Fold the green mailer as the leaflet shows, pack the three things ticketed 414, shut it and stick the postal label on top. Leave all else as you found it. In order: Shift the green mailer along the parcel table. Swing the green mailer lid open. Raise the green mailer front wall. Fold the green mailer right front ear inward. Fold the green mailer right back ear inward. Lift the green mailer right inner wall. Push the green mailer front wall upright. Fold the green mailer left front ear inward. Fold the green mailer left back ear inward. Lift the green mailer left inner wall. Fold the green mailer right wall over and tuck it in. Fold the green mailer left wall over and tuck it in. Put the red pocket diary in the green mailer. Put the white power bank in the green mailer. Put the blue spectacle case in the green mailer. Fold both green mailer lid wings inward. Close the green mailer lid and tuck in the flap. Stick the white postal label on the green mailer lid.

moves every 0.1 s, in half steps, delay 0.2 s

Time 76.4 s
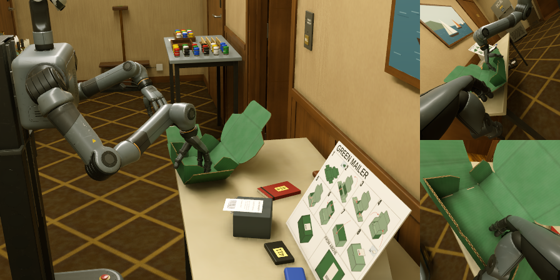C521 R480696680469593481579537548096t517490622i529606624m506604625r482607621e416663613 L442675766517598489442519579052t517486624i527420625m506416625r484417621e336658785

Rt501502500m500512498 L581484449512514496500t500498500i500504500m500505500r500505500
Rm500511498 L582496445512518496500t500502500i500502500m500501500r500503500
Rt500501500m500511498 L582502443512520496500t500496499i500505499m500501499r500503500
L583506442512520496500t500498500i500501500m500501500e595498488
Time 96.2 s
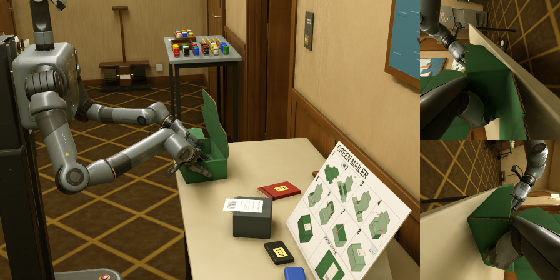C521 R497699671568571516476501597004t516538622i525558623m506558623r486558620e394669600 L483697729575564519475499597003t515464623i524445625m506443624r487443621e362668775

R508542490 L474460495492500525500i501490500m500489500r499488499
L477464494494500523500t501504500i500498500m500496500r499493500
L489478496497500516500i500502501m500500501r500500501
L501494496
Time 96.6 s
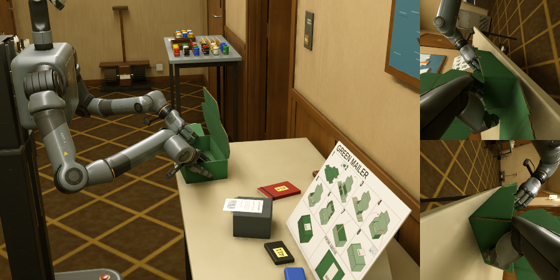C521 R497699671569571517476500597004t516538622i525559623m506559623r486558621e394669600 L476689728565574516475500597029t516475624i526428624m506430624r485430620e363665780

Lr500502500
hold
hold
hold
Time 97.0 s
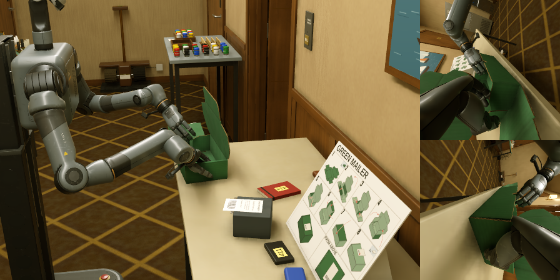C521 R497699671569571517476500597004t515539622i525559623m506559623r486558621e394669600 L474686728560579515475500597030t517476623i526430625m506430625r485430621e365664782

L509504499
hold
L509504499
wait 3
R507538492 L505488491493490508500
R509536492500500494500 L501470485485478518500
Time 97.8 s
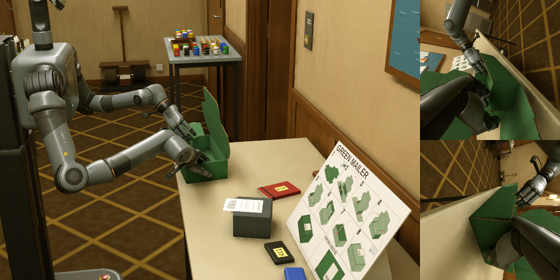C521 R497699671569571517476500597004t515539622i525559623m506559623r486558621e394669600 L474686728560579515475500597030t517476623i526430625m506430625r485430621e365664782

R508534494 L499462483482472521500e520518471
R508532494 L499462485482472521500e521516469
R510530495500502494500 L499462485482474521500
R510528495 L501462485482474521500
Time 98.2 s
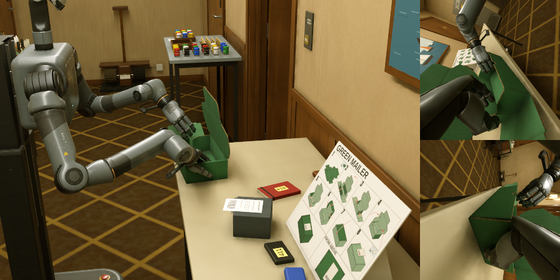C521 R497699671569571517476500597004t515539622i525559623m506559623r486558621e394669600 L473680726550585515463505593030t517476623i526430625m506430625r485430621e368666778

R510526495 L499464485484472522500
R512524496 L501464485484472522500
R512522496 L501464484482474521500
R512520496502502494500 L504466482483474520500t500503500i500497500m500497500r500497500
